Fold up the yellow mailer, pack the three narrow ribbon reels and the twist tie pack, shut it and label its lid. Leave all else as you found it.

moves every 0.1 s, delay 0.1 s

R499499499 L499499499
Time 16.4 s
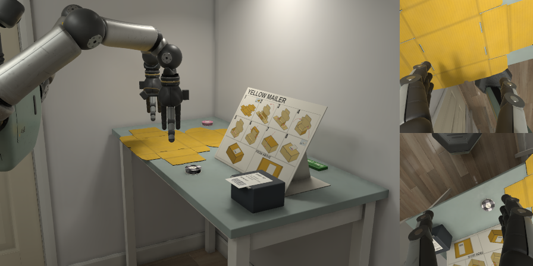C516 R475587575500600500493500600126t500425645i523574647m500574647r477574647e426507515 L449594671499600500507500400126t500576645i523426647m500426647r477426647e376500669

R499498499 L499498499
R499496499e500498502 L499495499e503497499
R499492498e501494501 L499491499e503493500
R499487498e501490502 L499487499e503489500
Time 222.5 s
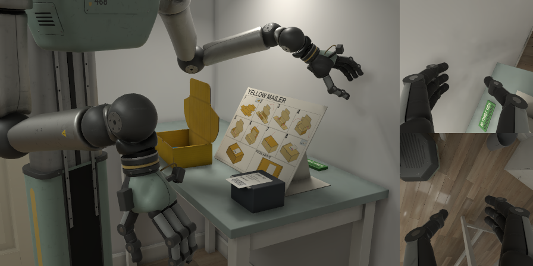C516 R480596404514598489584483449071t500454645i523543647m500544647r477544647e400559460 L614549579581559498452563438069t500544645i523458647m500457646r477458646e490534613

hold
L499499499
hold
L499498500500500500500
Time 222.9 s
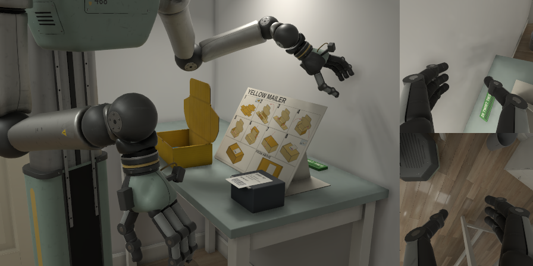C516 R480595404514598489584483449071t500454645i523543647m500544647r477544647e400558460 L612550587577563496448559438069t500544645i523458647m500457646r477458646e488532615

hold
L498507506500501504500t500498500i500501500m500501500r500501500
L497523515501502510500t500494500i500503500m500503500r500503500
L496533520502503514500t500498500i500501500m500501500r500501500
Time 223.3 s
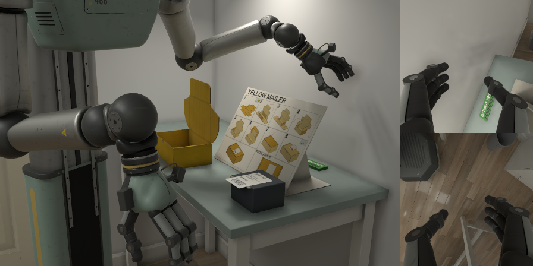C516 R480595404514598489584483449071t500454645i523543647m500544647r477544647e400558460 L611551588576565495446558438069t500544645i523458647m500457647r477458646e489531616

L493535520502503514500i500501500m500501500
L490534519503503514500t500502500
L489533518503503514500
L490532517503503514500t500501500
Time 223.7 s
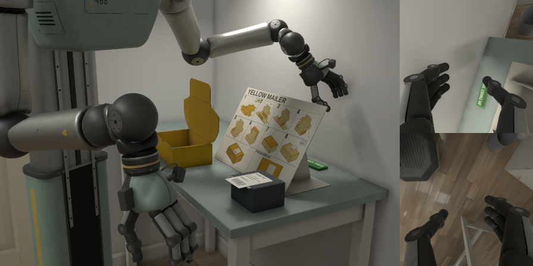C516 R480595404514598489584483449071t500454645i523543647m500544647r477544647e400558460 L609567596561579495433547443065t500542645i523459647m500459647r477459646e494527618

L490534517503503514500e517486506
L490534517503503513500
L490534518503503513500
L491532516503503513500
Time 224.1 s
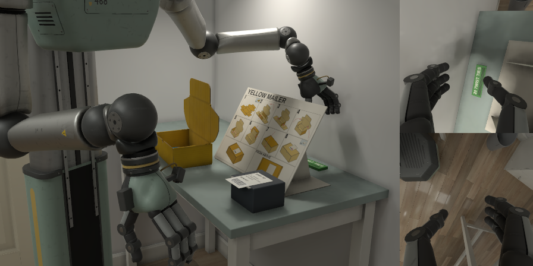C516 R480595404514598489584483449071t500454645i523543647m500544647r477544647e400559460 L606583604543590497422535449066t500542645i523459647m500459647r477459646e501522620

L491532515503503513500
L491532513503502512500
L492530510503500511500
L493528507503499510500
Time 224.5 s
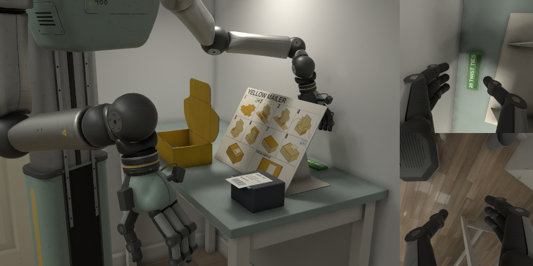C516 R480595404514598489584483449071t500454645i523543647m500544647r477544647e400559460 L602600612523597500414520453066t500542645i523459647m500459647r477459646e513518617

L494529505503498510500
L495522503503498507500
hold
L497501500500500501500
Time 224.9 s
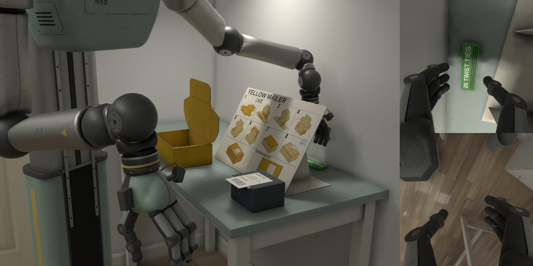C516 R480596404514598489584483449071t500454645i523543647m500544647r477544647e400559460 L600611614511599505413512452066t500542645i523459647m500459647r477459646e520519611

hold
L498498499500500500500
L499506500500500501500t500499500i500501500m500501500r500501500
L499519501499500503500
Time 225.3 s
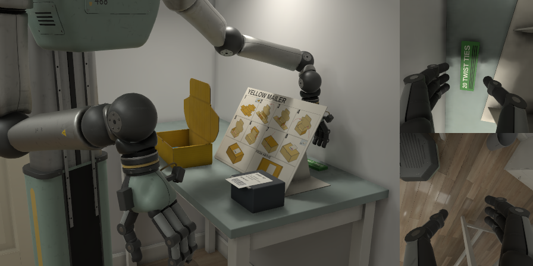C516 R480595404514598489584483449071t500454645i523543647m500544647r477544647e400559460 L600611614510599504413511452066t500542645i523459647m500459647r477459646e522519610

L498527501498499504500
L498529501498499504500t500495500i500502500m500502500r500502500
L498523501498500503500t500499500i500501500r500501500
L498510500t500496500i500502500m500502500r500502500
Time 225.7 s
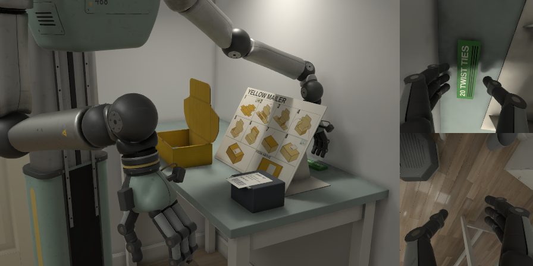C516 R480595404514598489584483449071t500454645i523543647m500544647r477544647e400559460 L600623615504600501413504451062t500540645i523460647m500460647r477460646e530520600

Lt500501500i500501500m500501500r500501500
hold
hold
hold
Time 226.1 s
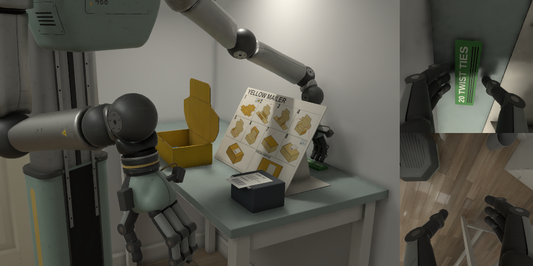C516 R480595404514598489584483449071t500454645i523543647m500544647r477544647e400559460 L600624615504600501413504451061t500540645i523461647m500461647r477461646e531520600

hold
L498498499
hold
hold
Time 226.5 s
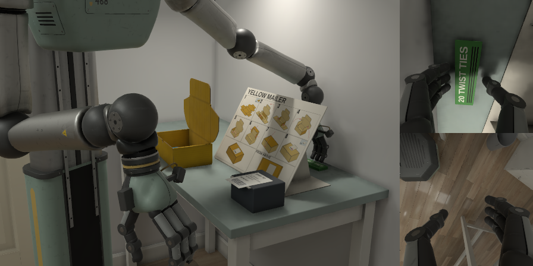C516 R480595404514598489584483449071t500454645i523543647m500544647r477544647e400559460 L600624615504600501413504451061t500540645i523461647m500461647r477461646e530521600

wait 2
L498500499
L498502499
L498503499
L499503499
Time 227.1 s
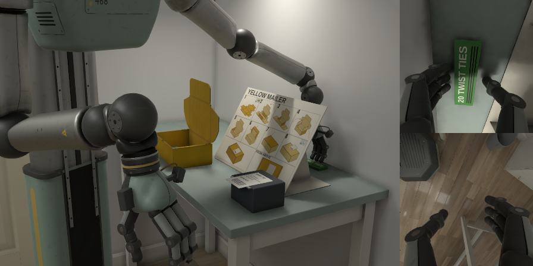C516 R480595404514598489584483449071t500454645i523543647m500544647r477544647e400559460 L600625615504600501413504451061t500540645i523461647m500461647r477461646e530521600

L498503500
L498498499
hold
L499499500
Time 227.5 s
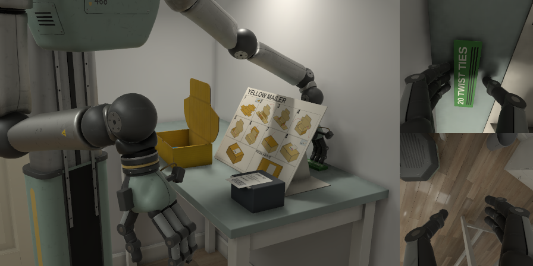C516 R480596404514598489584483449071t500454645i523543647m500544647r477544647e400559460 L600625614503600501413503451062t500541645i523461647m500461647r477461646e531521599

L499499500
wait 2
Lt500499500i500501500m500501500r500501500
L499498499501499501500t500495500i500505500m500505500r500505500
hold
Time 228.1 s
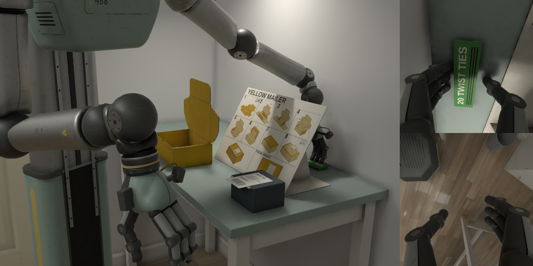C516 R480595404514598489584483449071t500454645i523543647m500544647r477544647e400559460 L600625615504600501413504451062t500541645i523461647m500461647r477461646e531521599

L499498499500500500500t500495500i500505500m500505500r500505500
Lt500495500i500505500m500505500r500505500
Lt500495500i500505500m500505500r500505500
Lt500495500i500505500m500505500r500505500
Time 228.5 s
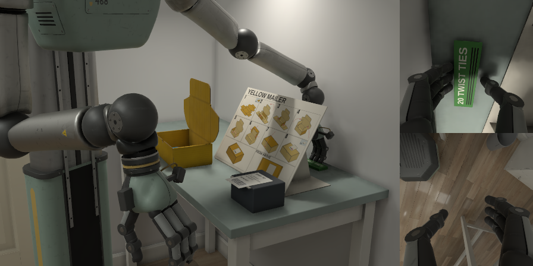C516 R480595404514598489584483449071t500454645i523543647m500544647r477544647e400559460 L600625615503600502413503451050t500535645i523467647m500467647r477468647e532521599

Lt500495500i500506500m500505500r500505500
Lt500495500i500506500m500505500r500505500
Lt500499500i500506500m500505500r500505500
Lt500497500i500501500m500501500r500501500
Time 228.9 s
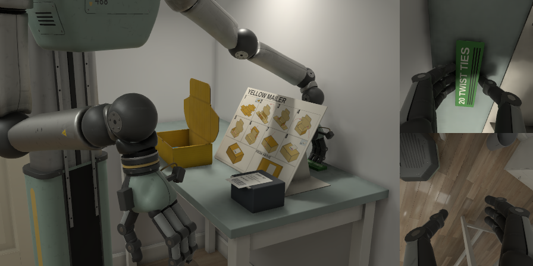C516 R480595404514598489584483449071t500454645i523543647m500544647r477544647e400559460 L600625615503600502413503451042t500532645i523472647m500472647r477472647e532521599

Lt500493498i500503499m500502499r500502499
Lt500488497i500504498m500503499r500503499
Lt500487497i500505498m500505499r500505499
Li500506499m500506499r500506499
Li500507499
hold
L499490500501500498500
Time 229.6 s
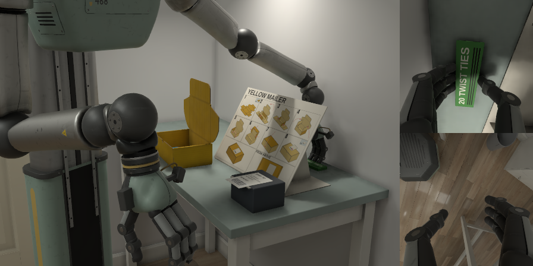C516 R480595404514598489584483449071t500454645i523543647m500544647r477544647e400559460 L600625615503600502413503451040t500530645i523473647m500473647r477473647e532521599

L499477500502500497500
L500468499501500495500
L502464496501501494500
L504463491501502492500
